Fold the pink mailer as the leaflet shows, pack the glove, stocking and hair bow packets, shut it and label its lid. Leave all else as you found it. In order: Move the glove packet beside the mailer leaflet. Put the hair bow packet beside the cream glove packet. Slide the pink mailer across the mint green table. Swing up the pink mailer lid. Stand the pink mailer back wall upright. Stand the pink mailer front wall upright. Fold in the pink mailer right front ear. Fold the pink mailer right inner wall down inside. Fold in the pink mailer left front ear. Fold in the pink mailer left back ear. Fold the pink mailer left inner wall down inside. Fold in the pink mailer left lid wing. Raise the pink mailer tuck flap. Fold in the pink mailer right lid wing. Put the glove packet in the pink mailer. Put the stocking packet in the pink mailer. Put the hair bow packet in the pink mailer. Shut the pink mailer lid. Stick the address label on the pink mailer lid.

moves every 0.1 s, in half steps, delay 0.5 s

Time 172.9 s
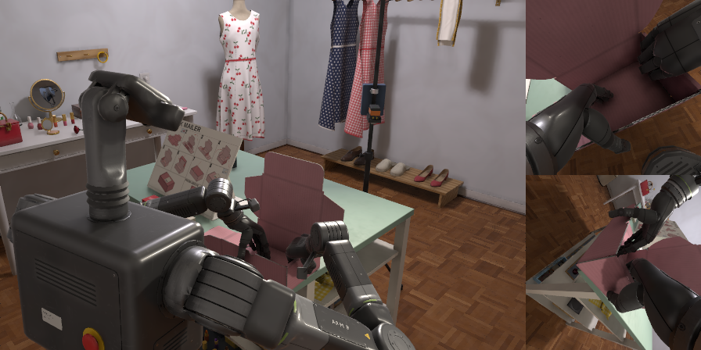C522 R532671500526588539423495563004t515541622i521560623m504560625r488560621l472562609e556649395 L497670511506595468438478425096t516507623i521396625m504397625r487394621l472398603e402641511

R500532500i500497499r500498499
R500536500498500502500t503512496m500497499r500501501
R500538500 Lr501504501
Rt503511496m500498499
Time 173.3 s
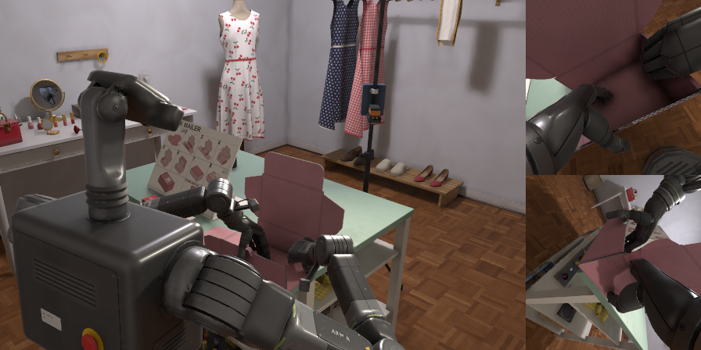C522 R532672500522585548424484563006t514539622i521561624m504560624r487561621l472564609e555651390 L497670510506595468438478425096t516507623i521396625m504396625r487394621l472398603e402641511

Rr500499500 Lr501505501
Ri500500501
Lt501499501r500505501
Rt504510497
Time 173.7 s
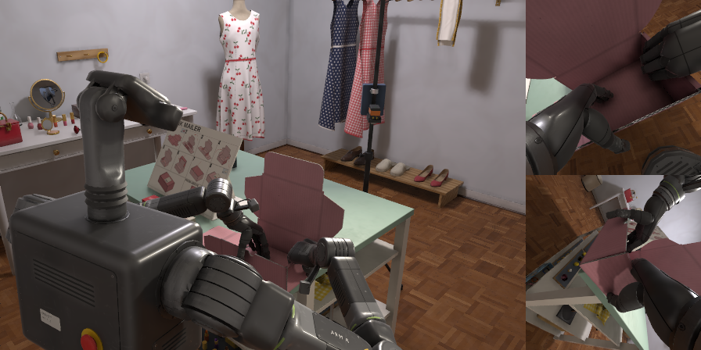C522 R532673500520585548424482563006t513538623i521559623m504560624r487562620l472564609e555652389 L497670510506595468438478425096t515507623i521396625m504395625r487393621l472398603e402641511

Ri500500499 Lt501499500m499499501
hold
hold
R500528502498498496500t504509497 L496518498t500497502i500502500m500503501r499506501l500502501
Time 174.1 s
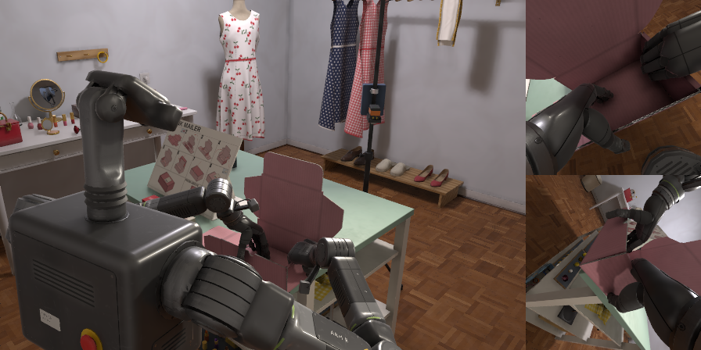C522 R532673500520586548424482563006t512539623i521559623m504560624r488562621l472564609e555652389 L497670510506594468437478425096t515507623i521396625m504395625r488394621l472398603e402641511

R500520502494498494500t502504499m500499500l500499500 L494510498t500502500i500498499m500498501r499501501l499498499
R500512504490500494500t500499500m500501500r500501500l500501500 L494504498m500498501r499498501
R498504504490500492500i500501500 L492498498r499496500
R498496504492500492500t500498500i500502500m500502500r500502500l500502500 L492492498496498504500t499504500i500499500r499496500l500498499
R498488504492498494500t500498500i500503500m500502500r500503500l500503500 L492488500t499504500m500501501r500497499
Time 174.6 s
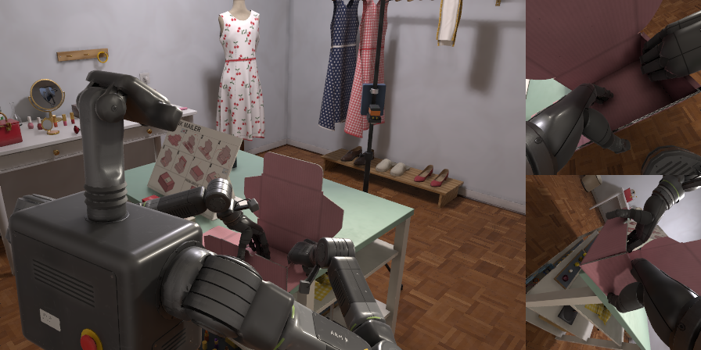C522 R532673500520586547424482563006t512539623i521560623m504560624r487562621l472564609e555652390 L497670510506594467437478425096t516506623i521396625m503395625r488397622l472398604e402641511

R496480504492498494500t500496500i500504501m500504500r500504500l500505500 L494482498m500501500
R496470502490500494500t501487501i500512502m500510501r500509500l500510500 L490476498498498498500t500501500
R492442498486500496500t502482502i500516502m500514501r500512500l500513500 L482454508500498486500
R490414496480500496500t502485501r500510500 L472432524502496476500
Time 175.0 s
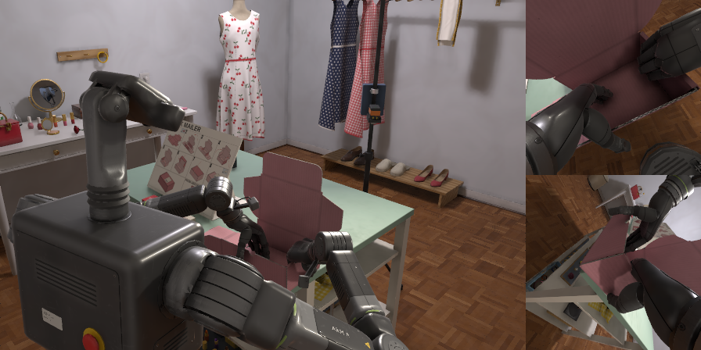C522 R532674500523588541424490564008t512537623i521560623m504561624r487563621l472565609e555651392 L496670510504594465438475426096t516508623i521394624m504392625r487396623l472396603e402641511

R488404496478500496500i500505500m500506500 L466418532504496470500
R490414492478502498500t501497500l501501500 L462422534504496470500
R492426484484510510500t501498500 L452436538506492472500
R494434476490520522500 L440452546506488478500
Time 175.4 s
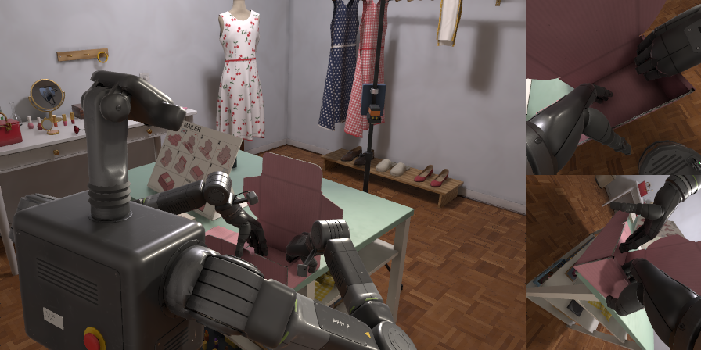C522 R532669500526590535423497564026t513528624i521570625m504569625r487570621l472573610e556648397 L495665510505593464439475425096t515512623i521394624m504393626r487394622l472395602e402639512

R494446468494524528500 L430464550508484482500
R494454466496524528500 L428472554508484482500e410488484
R496460464496524528500 L426476554508484484500
R496462468496522528500 L428478552508484484500
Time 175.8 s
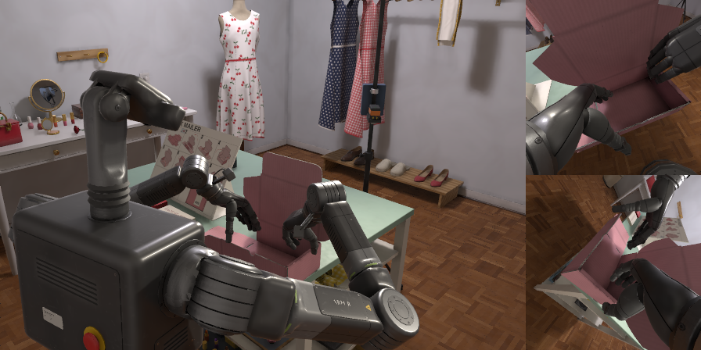C522 R530651499527594522424507564046t514517624i521578625m504578625r487578621l472580610e559638408 L489650517526591468437490423096t515512623i521394624m504393626r487393622l472395602e391637514

R496476480496514518500 L454486532506490490500
R498490492
hold
hold
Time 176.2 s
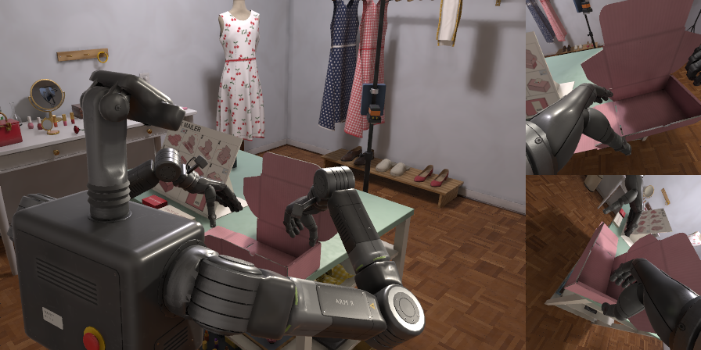C522 R528641492512598515435496576047t515516624i521578625m504578625r487578621l473580610e560635407 L475642528541588476445503416096t515512623i521394624m504393626r487393622l472395602e373636511

L500498498
hold
R498498496
R498498494 L498498498
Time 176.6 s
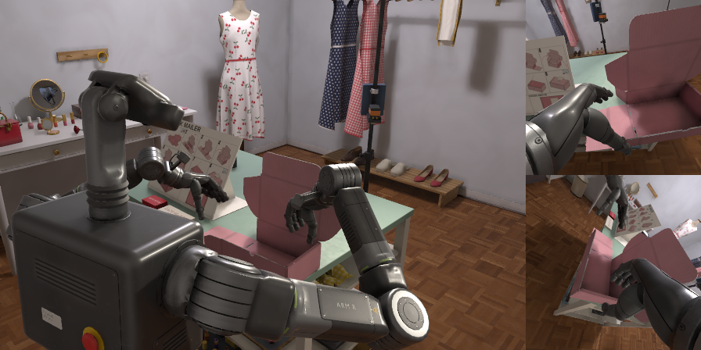C522 R527637489502599512442492581047t515516624i521578625m504578625r487578621l473580610e562634404 L468640534547586482451509413096t515512623i521394624m504393626r487393622l472395602e362634508

hold
R500498496 L498498498
hold
hold
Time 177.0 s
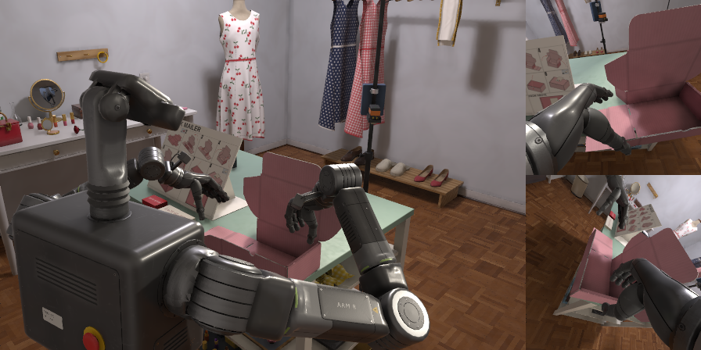C522 R528637489502599512442492581047t515516624i521578625m504578625r487578621l473580610e562634405 L468640534547586482451509413096t515512623i521394624m504393626r487393622l472395602e362634508

hold
B500507491
B499519475
B499533458
B499543446
B499549439
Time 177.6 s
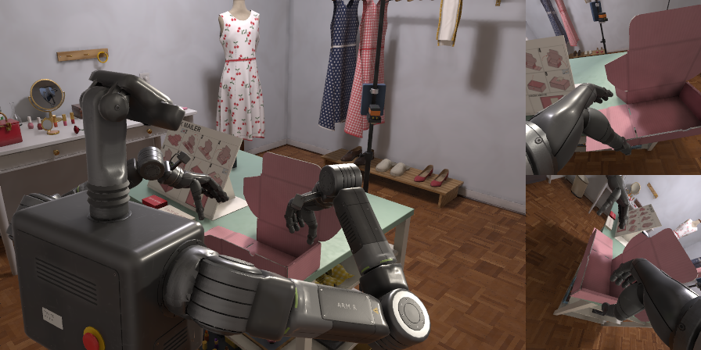C522 R527637488502599512442492581047t515516624i521578625m504578625r487578621l473580610e562634404 L467640534547586482451509413096t515512623i521394624m504393626r487393622l472395602e362634508

B500547440
B500542447
B500530461
L504498494 B499516478
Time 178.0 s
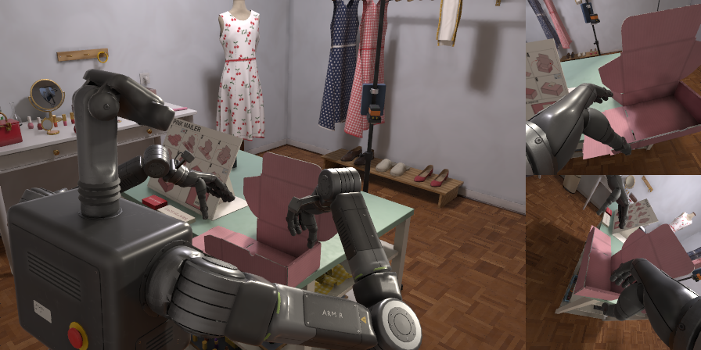C522 R527637484503599512450491586047t515516624i521578625m504578625r487578621l473580610e555634399 L471640535545586478443509418096t515512623i521394624m504393626r487393622l472395602e362634516

hold
hold
hold
hold
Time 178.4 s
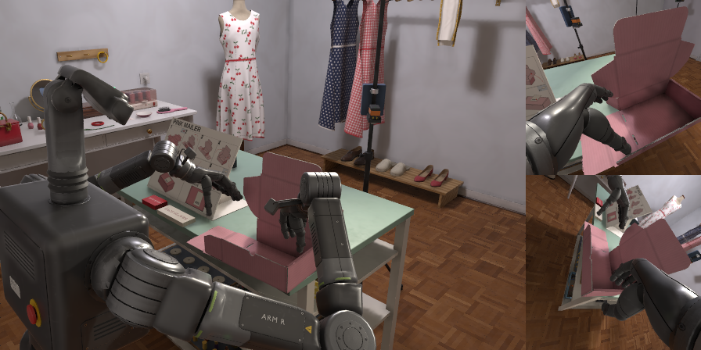C522 R522637479506599511465492593047t515516624i521578625m504578625r487578621l473580610e535634389 L476640539541586470430509429096t515512623i521394624m504393626r487393622l472395602e367634539

hold
hold
hold
hold
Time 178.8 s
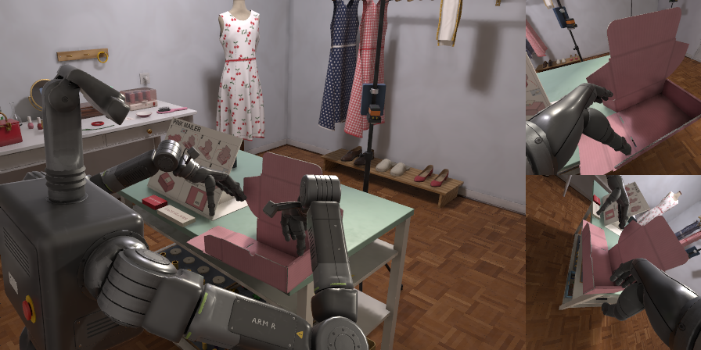C522 R523637477505599511467491594047t515516624i521578625m504578625r487578621l473580610e531635387 L478640537540586469428509431096t515512623i521394624m504393626r487393622l472395602e369634543

hold
hold
hold
R492512536496496502500 L490506494494498496500t500494501i500505501m500505499r500505500l500504502
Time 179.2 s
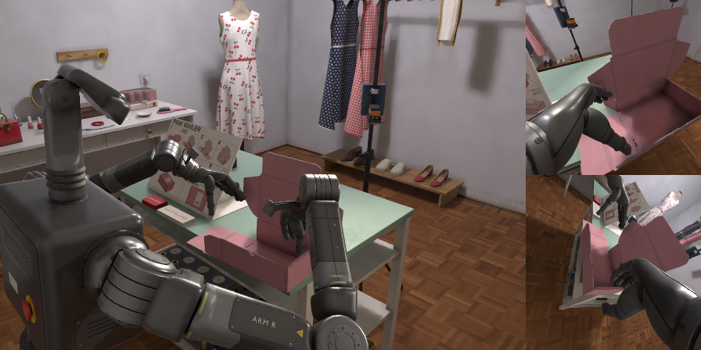C522 R522637478506599511467492594047t515516624i521578625m504578625r487578621l473580610e531634387 L477640538540586469428509431096t515512623i521394624m504393626r487393622l472395602e368634543

R486528574494492504500 L480514488488496492500
R482536596492490504500 L474520486484494490500t500494501i500505501m500505500r500504500l500502501
R482534594492492502500 L474518488484494488500t500494502i500504501m500501501r500503500l500502501
R482534592492492502500 L476518484482496488500t500480503i499511502m500505501
R482536588492492502500 L476518484484496488500t500499500i500501500m500501500l501500500
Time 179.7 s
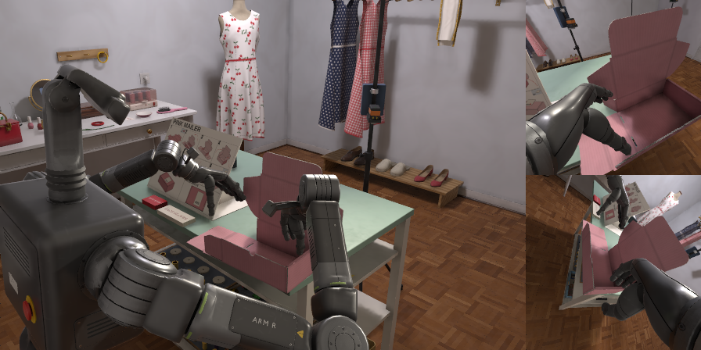C522 R522637477506599511467492594047t515516624i521578625m504578625r487578621l473580610e531634387 L477640538540586469428509431096t515512623i521394624m504393626r487393622l472395602e368634543

R486544570494494502500 L476520484484496490500t500488501i500507501m500505500l501500500
R490554550496496502500 L476522484484494490500t500511498i500495499m500499500l500497499
R494566526496498500500 L480526486484494488500t500509498m500499500l500501501
R496574510 L484530488484496490500
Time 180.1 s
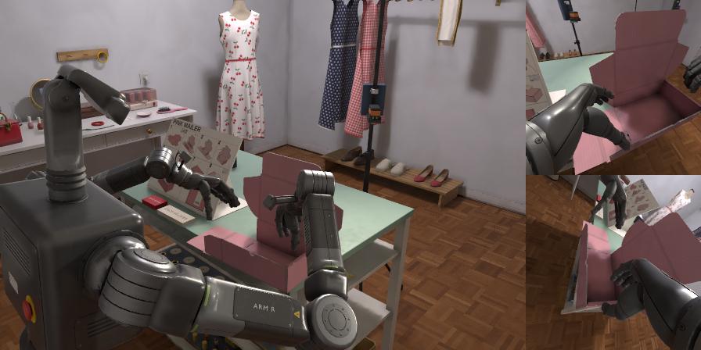C522 R519643494502600505462496592047t515516624i521578625m504578625r487578621l473580610e529635404 L473644536547580463431506428090t515505625i521401626m504399625r487399622l472399604e360636540

R498576502498500498500 L488532496488498492500
R498572502498500498500 L492534500490498492500
R498560502498500498500 L498540506494498492500
R498552500498500498500 L502548508494500494500
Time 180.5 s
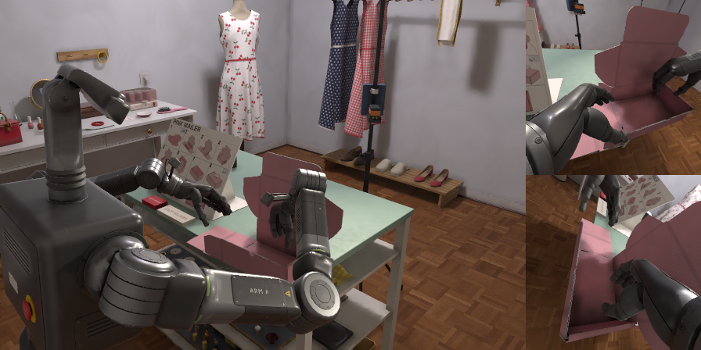C522 R516653509500600500457500591047t515516624i521578625m504578625r487578621l473580610e524635418 L469648533554571455434503425075t515495627i521407627m504403626r487400622l472399604e350636537

R500538500498500498500 L504552510494500494500
R500528498 L504550510496500494500
R500530494 L504534506498500496500
R502528494m500504501
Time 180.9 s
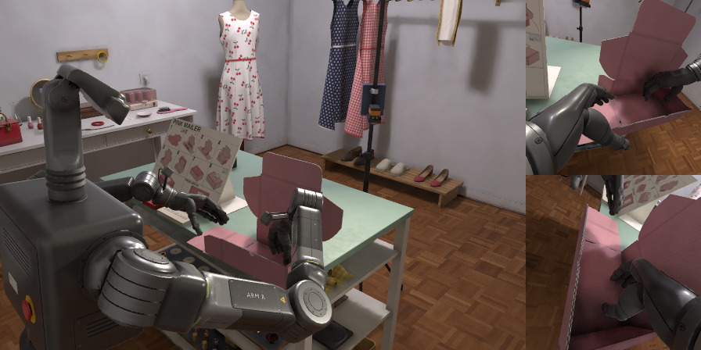C522 R515668511501600497457503590047t515516624i521578625m504578625r487578621l473580610e521641418 L466654531560563450436500423089t515505624i521401626m504401626r487400622l472401605e344637533

Ri500504502
Ri500505502m500505502
Rm500506502
Ri500506502
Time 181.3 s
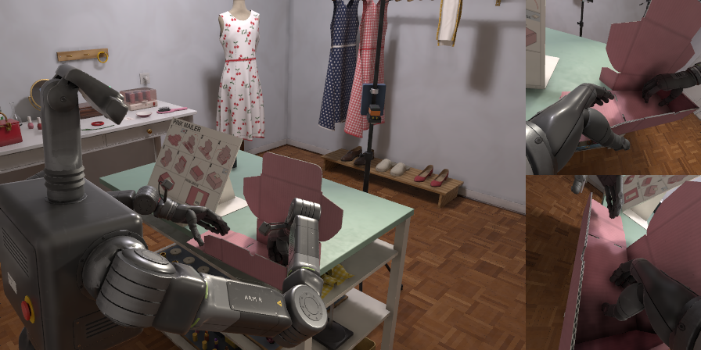C522 R515674512502600498457503590044t515516624i521575624m504575624r487578621l473580610e519643418 L467664533563558448436500423089t515505624i521401626m504401626r487400622l472401605e343640531

Ri500507502
Ri500508502m499506502 L506500502
L508500504
Ri500509501
R502530494i501509501m500505501
